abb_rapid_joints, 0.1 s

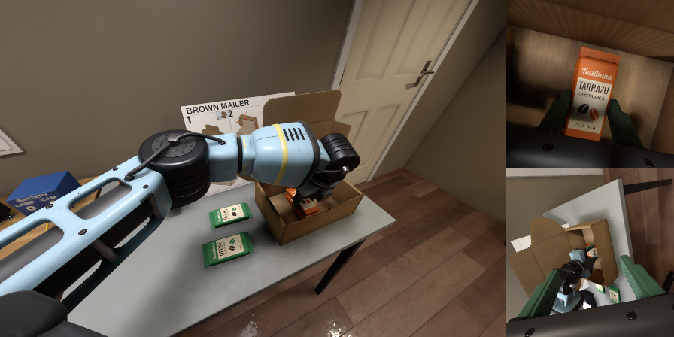R joints 105 79 -35 129 100 -78 108, 450 -294 287, 57 42 -71, -59 -40 -71, 80. L joints 125 -6 -98 61 -99 87 -76, 597 -50 40, 20 14 -97, 59 -81 0, 48. Torso joints 315. Base. Camera 226 21 446, 75 19 -63, 24 -97 0
T_ROB_R: MoveAbsJ [105.5,79.3,-34.7,129.4,100.2,-77.8,108.1], vmax, fine, tool0;
T_ROB_R: g_MoveTo 80.0;
T_ROB_L: MoveAbsJ [124.7,-5.7,-97.8,61.3,-98.7,86.9,-76.0], vmax, fine, tool0;
T_ROB_L: g_MoveTo 48.5;
Set_torso [314.8];
Set_base [0.0,0.0,0.0];

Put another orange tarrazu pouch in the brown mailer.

T_ROB_L: MoveAbsJ [124.6,-5.7,-97.9,61.3,-98.7,86.8,-75.9], vmax, fine, tool0;
T_ROB_L: g_MoveTo 70.5;
Set_base [-0.3,0.1,0.0];
